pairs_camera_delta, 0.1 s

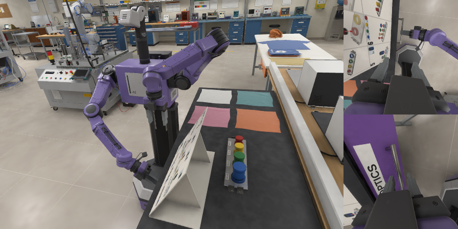R -72 346 1038, 82 57 5, -49 66 57, 35. L -65 30 923, 7 87 50, -93 -12 35, 64. Base. Camera 1502, -7 -86 -50

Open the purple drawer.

R: position x=+17 y=+11 z=+1 rotation rx=-0.1 ry=+0.2 rz=+0.2 | L: position x=+0 y=+0 z=+0 | base forward=+0 left=+0 turn_left=+0.0
